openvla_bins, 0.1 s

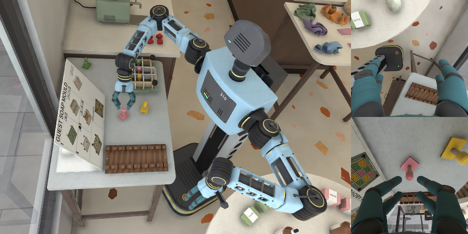R -251 -57 1323, -13 85 51, 99 5 16, 29, tips 19 -23 131, 19 23 131, -19 22 131, -19 -22 131. L 107 293 1026, -16 56 81, -87 30 -38, 112, tips 19 66 131, 19 -66 131, -19 -66 131, -19 66 131. Base. Camera 2031, 16 -56 -81

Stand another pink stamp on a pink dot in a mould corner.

128 133 130 128 129 128 67 128 128 128 128 128 128 128 128 128 128 128 128 128 128 128 128 128 128 255 128 128 128 128 128 128 128 128 128 128 128 128 128 128 128
